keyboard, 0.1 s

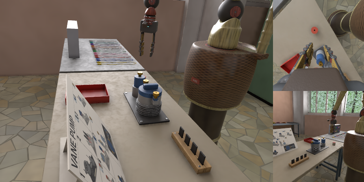R 80 286 1142, 0 100 1, 96 0 -29, 43. Base. Camera 515, 3 43 90, 100 -7 0

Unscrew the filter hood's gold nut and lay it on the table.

> a7 f2 s25 e9
